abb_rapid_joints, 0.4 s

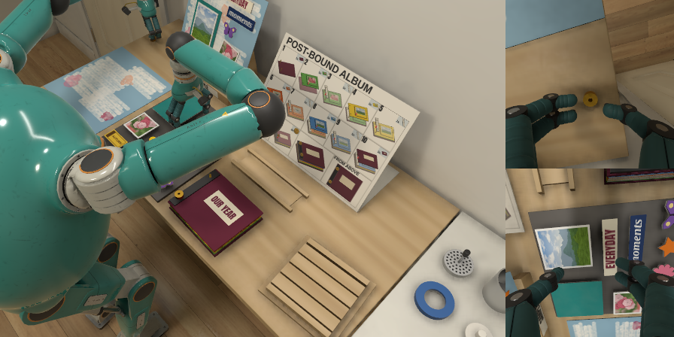R joints 117 56 -77 117 99 -86 -88, 426 -74 99, 1 0 -100, -99 11 -1, 74, tips 0 -46 146, 12 45 146, -12 45 147. L joints 105 60 -84 44 -78 83 75, 659 397 26, 0 -1 -100, 36 93 -1, 32, tips 0 26 130, 12 -24 130, -12 -24 130. Torso joints 388. Base. Camera -100 -769 963, 46 41 -79, 67 -74 1
T_ROB_R: MoveAbsJ [117.2,56.4,-77.2,116.9,98.6,-86.1,-87.7], vmax, fine, tool0;
T_ROB_R: g_MoveTo 74.3;
T_ROB_R: Set_thumb [0.0,-46.4,145.5];
T_ROB_R: Set_index [11.5,45.0,146.5];
T_ROB_R: Set_middle [-11.5,45.0,146.7];
T_ROB_L: MoveAbsJ [105.3,60.0,-84.3,43.7,-78.3,82.5,74.9], vmax, fine, tool0;
T_ROB_L: g_MoveTo 32.3;
T_ROB_L: Set_thumb [0.0,25.6,129.7];
T_ROB_L: Set_index [11.5,-23.7,130.3];
T_ROB_L: Set_middle [-11.5,-23.8,130.2];
Set_torso [388.2];
Set_base [0.0,0.0,0.0];

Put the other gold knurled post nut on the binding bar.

T_ROB_R: g_MoveTo 74.9;
T_ROB_R: Set_index [11.5,45.6,146.4];
T_ROB_R: Set_middle [-11.5,45.4,146.7];
T_ROB_L: MoveAbsJ [103.0,59.0,-84.3,42.9,-78.7,79.9,74.5], vmax, fine, tool0;
T_ROB_L: g_MoveTo 32.8;
T_ROB_L: Set_thumb [0.0,26.3,129.6];
T_ROB_L: Set_index [11.5,-24.2,130.1];
T_ROB_L: Set_middle [-11.5,-24.7,130.5];
